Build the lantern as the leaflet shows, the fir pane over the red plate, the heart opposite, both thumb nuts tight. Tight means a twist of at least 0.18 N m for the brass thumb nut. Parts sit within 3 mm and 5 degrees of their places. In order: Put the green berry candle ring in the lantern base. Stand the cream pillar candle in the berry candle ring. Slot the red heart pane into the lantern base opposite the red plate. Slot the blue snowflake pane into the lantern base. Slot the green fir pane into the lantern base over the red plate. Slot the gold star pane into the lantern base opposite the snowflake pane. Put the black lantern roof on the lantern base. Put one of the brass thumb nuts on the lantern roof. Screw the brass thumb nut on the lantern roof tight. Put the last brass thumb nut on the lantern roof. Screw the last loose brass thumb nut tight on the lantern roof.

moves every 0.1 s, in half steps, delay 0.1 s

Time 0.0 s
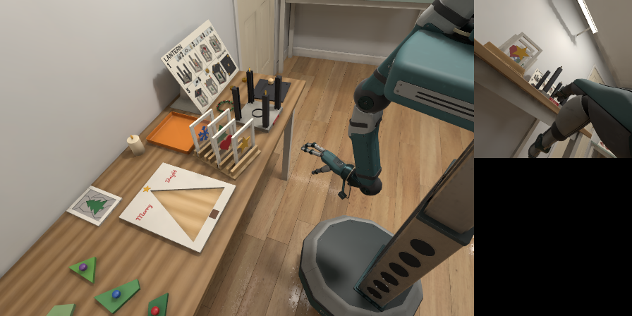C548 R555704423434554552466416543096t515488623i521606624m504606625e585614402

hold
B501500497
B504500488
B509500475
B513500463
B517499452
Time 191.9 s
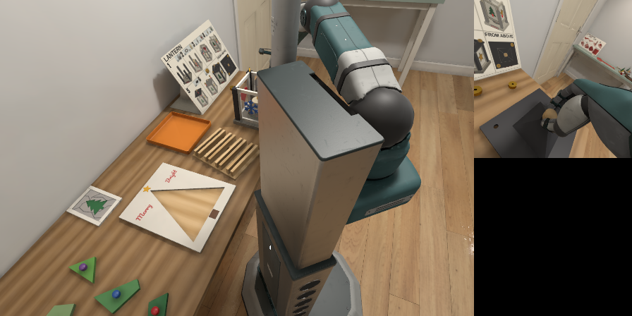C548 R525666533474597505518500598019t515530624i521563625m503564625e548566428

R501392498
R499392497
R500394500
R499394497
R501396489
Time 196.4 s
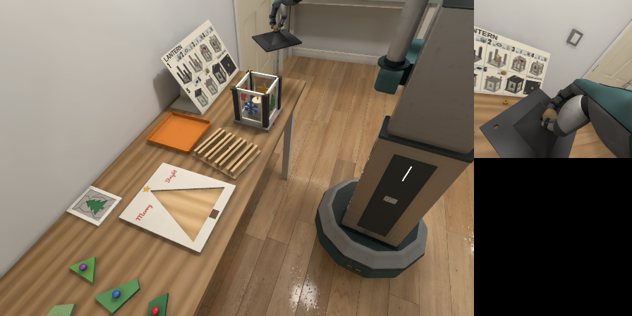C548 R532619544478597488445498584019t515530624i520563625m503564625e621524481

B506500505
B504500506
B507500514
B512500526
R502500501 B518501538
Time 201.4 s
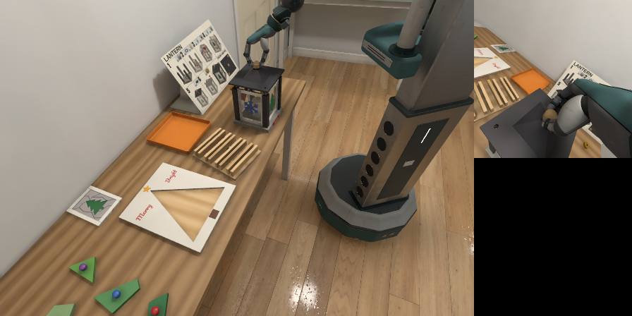C548 R507627481493597477403499525019t515530624i520562625m503564625e609522493

R502508501
R500508500
R500504500
hold
hold
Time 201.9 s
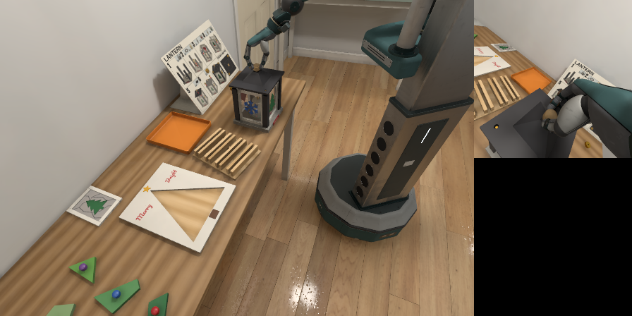C548 R508629481493597477403499525019t514530624i520562625m503564625e608523493

R500504500
R500512500
R500514500
R502514501
hold
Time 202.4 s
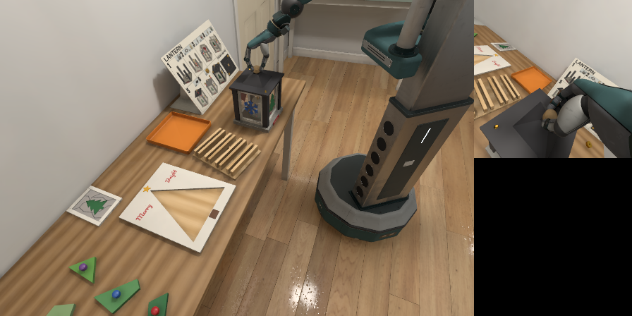C548 R507632481493597477403499525019t514530624i520562625m503564625e606524493

hold
R500502500t503523492i500486495m501491496
Rt501508498i500495499m501497499
Rt500499500i500501500m500501500
R500502500t500497500i499503500m500503500
Rt500495500i499505500m500505500
Rt500484500i500517500m500515500
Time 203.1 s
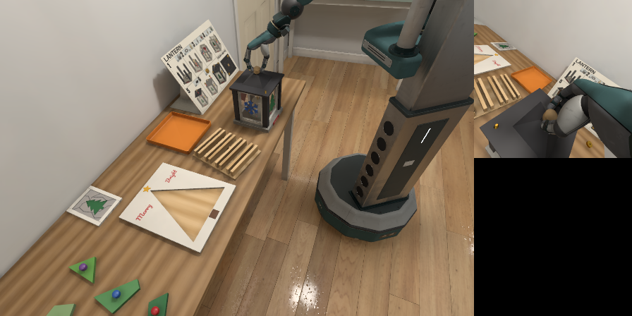C548 R508632481493597477403499525025t515526624i520566625m503567625e606524493

Ri500517500m501514500
Rt500491500i501510500m501509500
hold
hold
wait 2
R500480500
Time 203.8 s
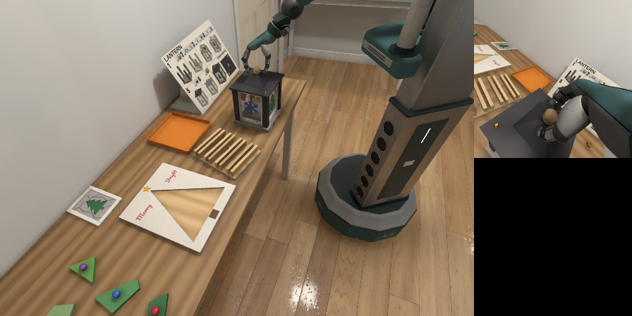C548 R508632481493597477403499525051t515514624i521580625m504580625e606524493

R500458500
R502432501
R502422501
R502448501
R500482500
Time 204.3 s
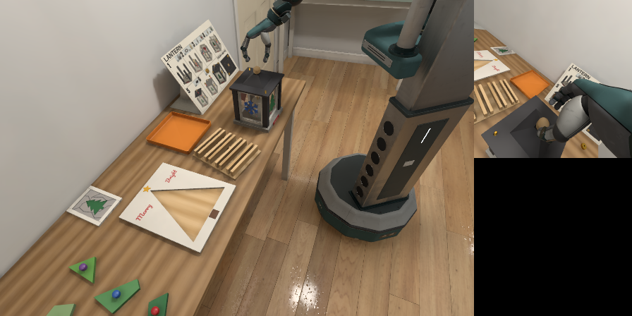C548 R508618482492597477403498525051t515514624i521580625m504580625e613518494

R498498499
hold
hold
Rt500498501i499504501m500495498
Rt500490501i497512501m500482489
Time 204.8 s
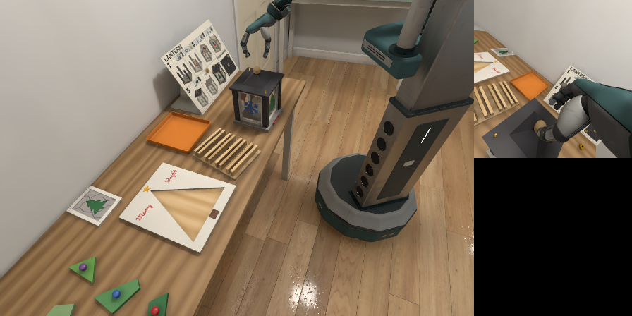C548 R508617481493597477403499525051t515514624i521580625m504579625e613518494

Rt500481500i495519500m501469471
Rt500478498i495519498m502470458
Rt501483497i497515497m502484464
Rm501494478
hold
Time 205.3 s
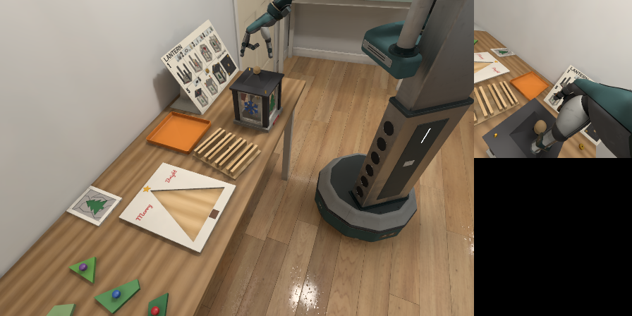C548 R508617481493597477403499525069t515490623i516604624m506545581e613518494

Rm500499496
hold
hold
R499500506502498501500t500502501i500498501
R491500540512494504500t499518502i499488502
R481498576520488508500i499488502
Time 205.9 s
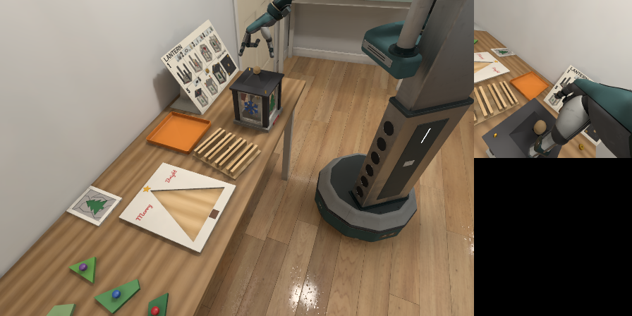C548 R507617483492597478403498524071t515489623i516605624m506544575e613519495

R480498595525486508500t500514501i500488501
R483500599528486508500t500510500
R487502599528488508500t500511500
R489506600528488508500t500512500i500496499
R487514599529488506500t500509499i500492499
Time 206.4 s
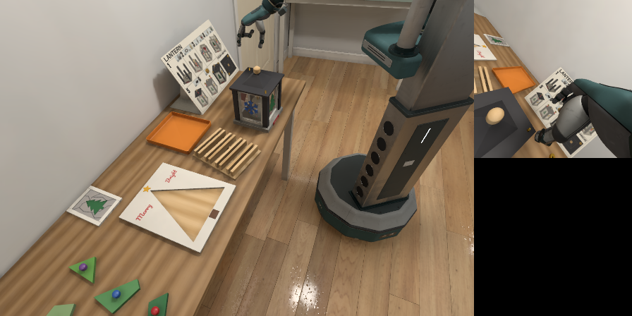C548 R502618511486599503401486509038t515514625i515589626m506544575e611521502

R486526596528488503500t500502499i499491499
R482544587525490504500t500501500i500490500
R478558578521492504500t500501500i500495500
R472574562515496501500i500495500
R468584544511496501500t500502500i500496500m500500499
